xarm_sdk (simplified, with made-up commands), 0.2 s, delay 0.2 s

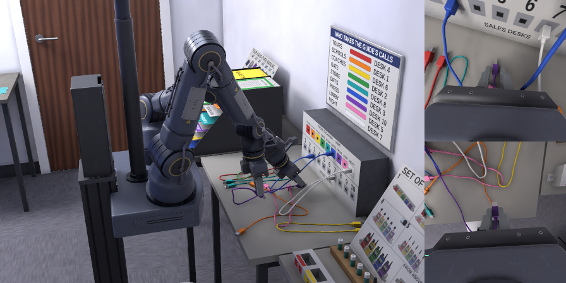R 336 -195 133, 14 0 -99, 1 -100 0, 14. L 551 6 30, 61 13 -78, 21 -98 -1, 22. Base. Camera -91 -1559 938, 18 90 -40, 98 -21 -3
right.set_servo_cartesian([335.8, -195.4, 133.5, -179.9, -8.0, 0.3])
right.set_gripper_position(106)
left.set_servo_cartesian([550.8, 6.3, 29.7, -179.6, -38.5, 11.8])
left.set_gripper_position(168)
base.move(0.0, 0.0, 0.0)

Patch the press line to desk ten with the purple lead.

right.set_servo_cartesian([336.5, -194.5, 133.4, -179.9, -8.0, 0.3])
right.set_gripper_position(0)
left.set_servo_cartesian([554.4, 7.8, 20.5, -179.7, -38.6, 11.8])
